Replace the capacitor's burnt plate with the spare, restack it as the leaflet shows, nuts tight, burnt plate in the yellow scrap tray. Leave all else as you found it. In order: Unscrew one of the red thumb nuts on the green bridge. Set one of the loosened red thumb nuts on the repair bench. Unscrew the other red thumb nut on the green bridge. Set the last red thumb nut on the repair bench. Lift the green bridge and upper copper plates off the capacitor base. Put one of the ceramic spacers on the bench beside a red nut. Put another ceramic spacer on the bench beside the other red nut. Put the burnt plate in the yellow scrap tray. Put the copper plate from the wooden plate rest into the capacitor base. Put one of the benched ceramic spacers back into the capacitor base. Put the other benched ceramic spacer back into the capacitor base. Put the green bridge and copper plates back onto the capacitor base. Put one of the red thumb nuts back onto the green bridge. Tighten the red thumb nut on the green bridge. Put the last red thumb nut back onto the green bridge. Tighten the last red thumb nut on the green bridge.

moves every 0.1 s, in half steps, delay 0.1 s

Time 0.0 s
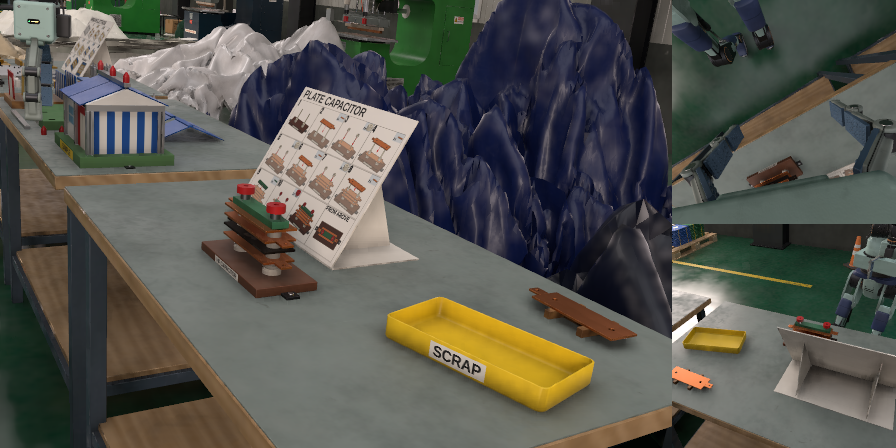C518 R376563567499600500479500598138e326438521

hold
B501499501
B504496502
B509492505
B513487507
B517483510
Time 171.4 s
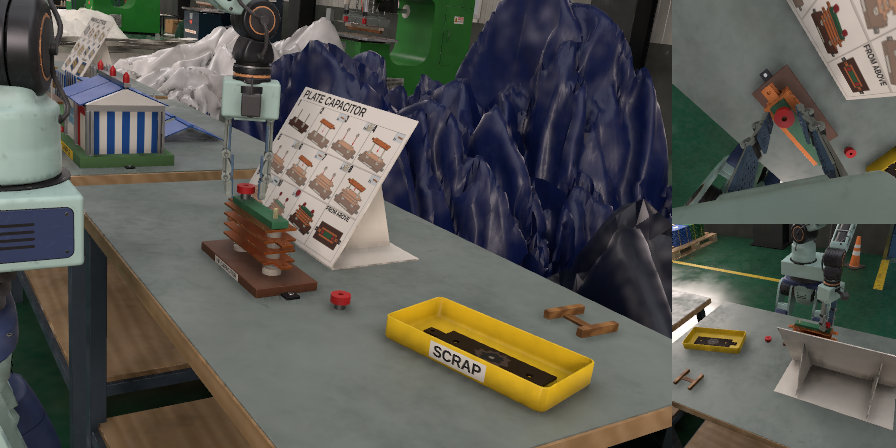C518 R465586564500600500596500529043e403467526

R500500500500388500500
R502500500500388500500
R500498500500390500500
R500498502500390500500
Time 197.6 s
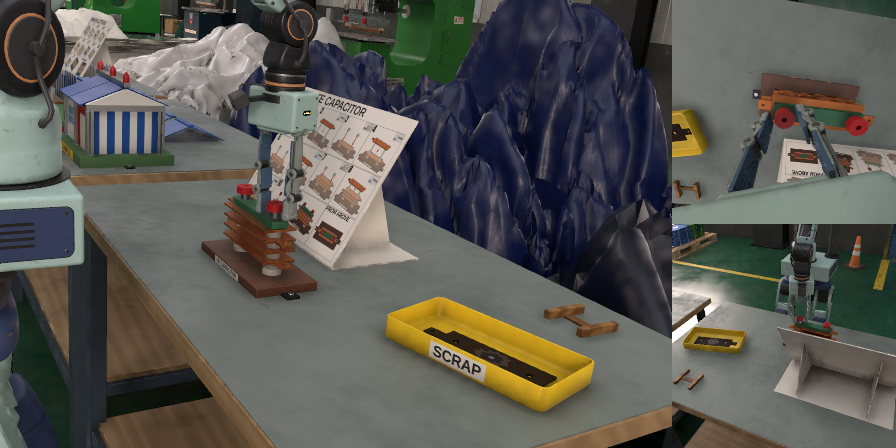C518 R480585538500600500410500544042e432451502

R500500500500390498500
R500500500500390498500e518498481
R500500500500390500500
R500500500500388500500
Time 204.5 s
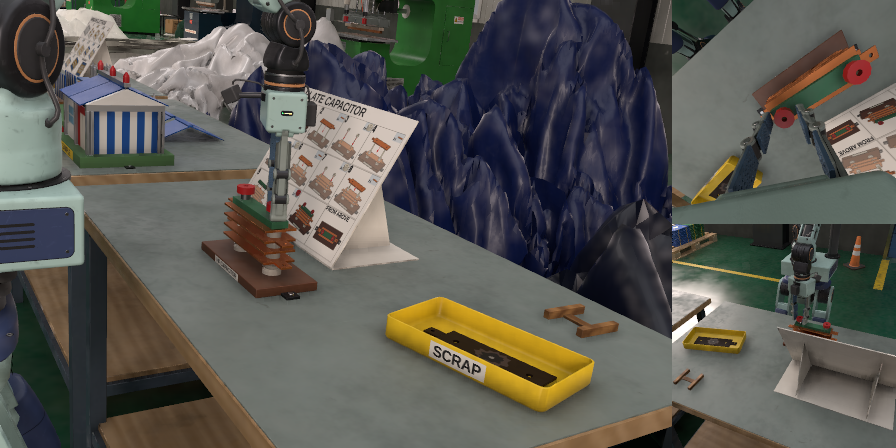C518 R480585538500600500463500593043e428452506

R500500500500390500500
R500500500500388500500
R500500500500390498500
R500500500500390498500
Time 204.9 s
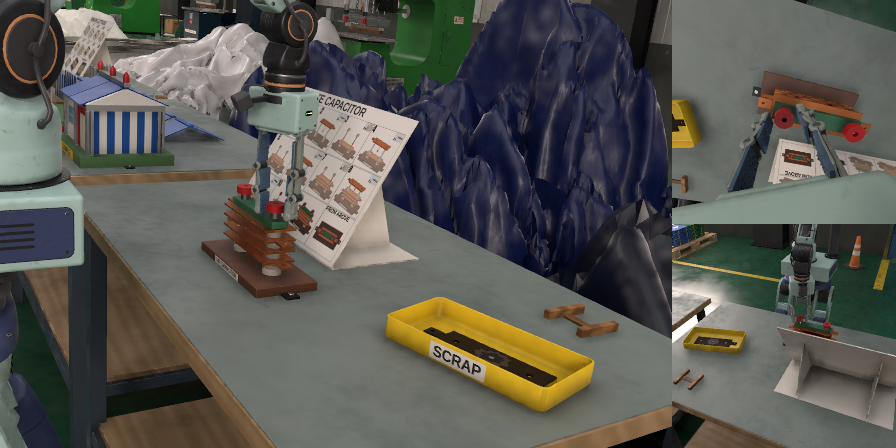C518 R480585538500600500406500534043e434451500

R498500500500390500500e520498483
R500500500500390500500
R500500500500388500500
R500500500500388500500
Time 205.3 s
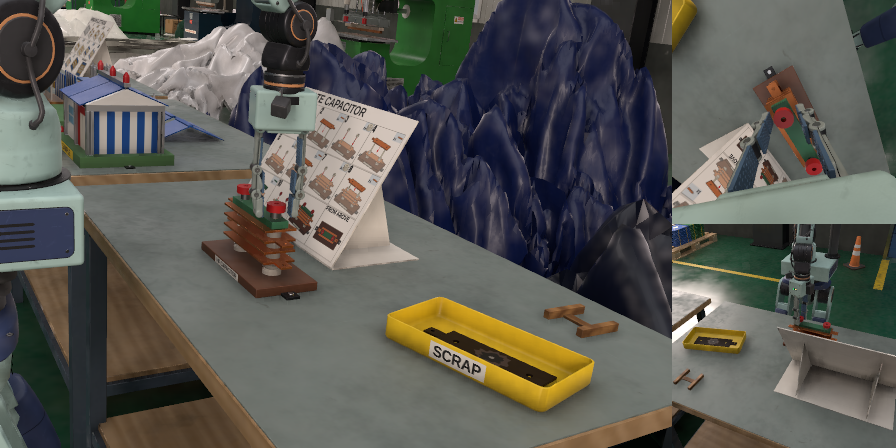C518 R479585538500600500411500454043e438450496

R500500500500390500500
R500500500500388498500
R500500500500394498500
R500500500500400500500
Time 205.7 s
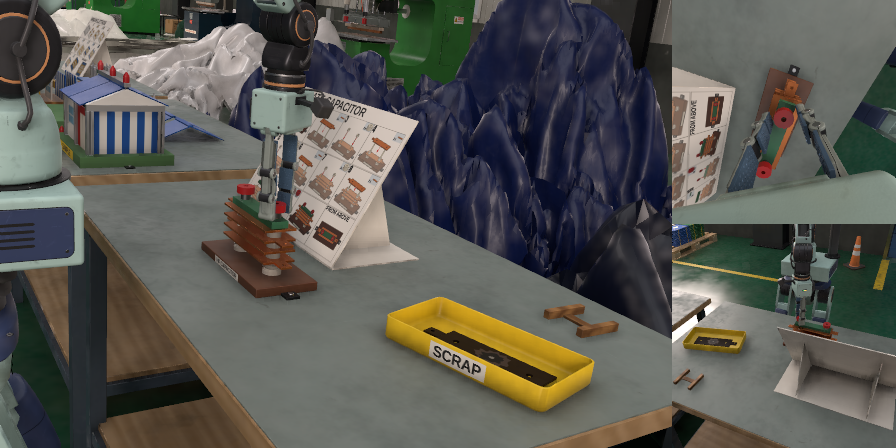C518 R480585538500600500474500403043e444450491

R500500500500426500500e514502488
R500500500500466500500
R498500500500490500500
hold
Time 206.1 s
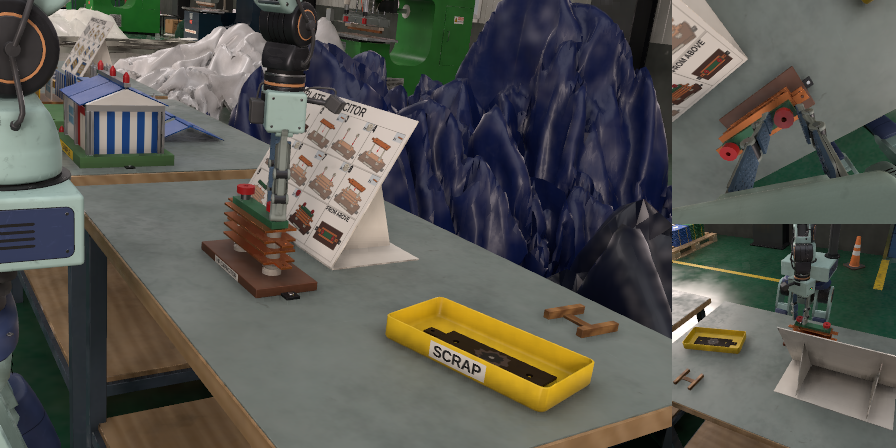C518 R479585539500600500518500402043e445450490

hold
R500500500500502500460
R500500500500502500460
R500500500500500500460
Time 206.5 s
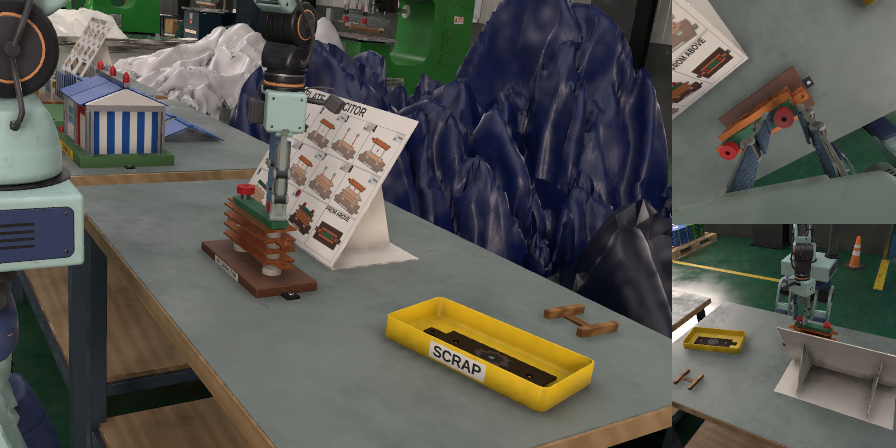C518 R479585538500600500518500402040e445450490

R500500500500500500465
hold
hold
R500500500500520500500
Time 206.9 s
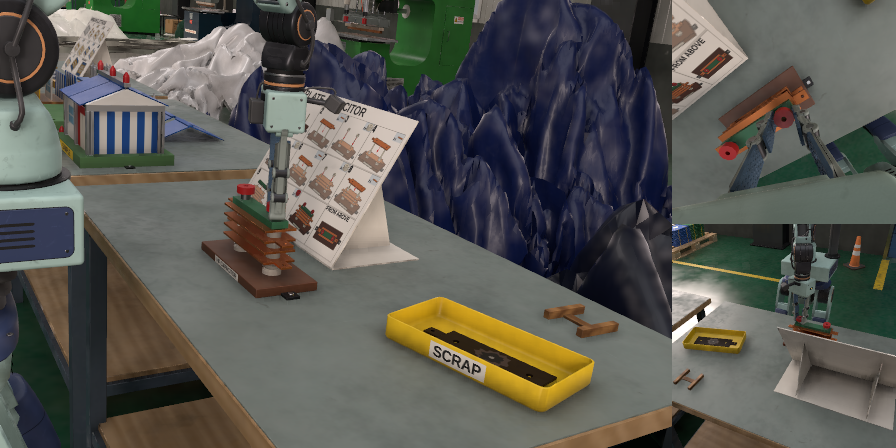C518 R479585538500600500517500402030e445450490

R500500500500558500500
R500500500500590500500
R500500500500606502500
R500500500500610502500
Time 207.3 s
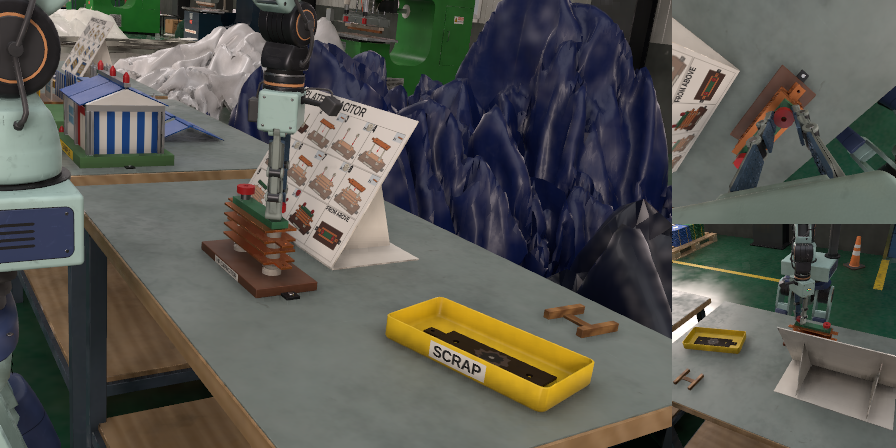C518 R479585538500600500470500404030e442450493

R500500500500612500500
R500500498500610500500e471500526
R500500498500612500500
R500500498500614500500
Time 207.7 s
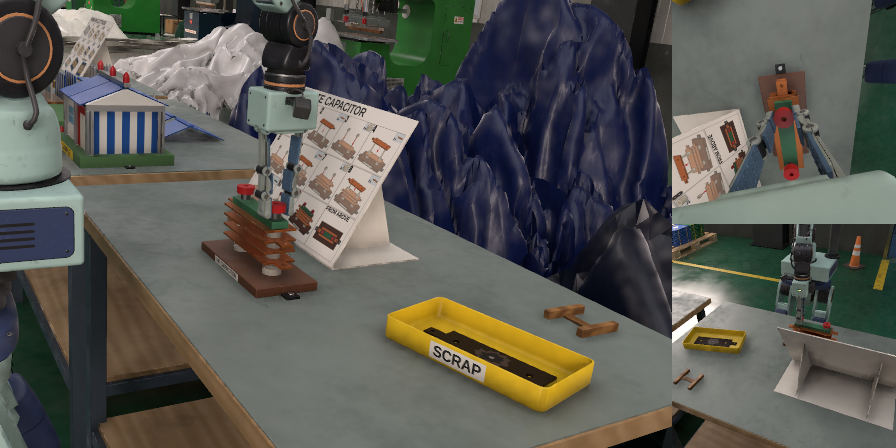C518 R480585539500600500409500458030e437450498

R500500498500612500500
R500500498500610500500
R500500498500610500500
R500500498500610502500
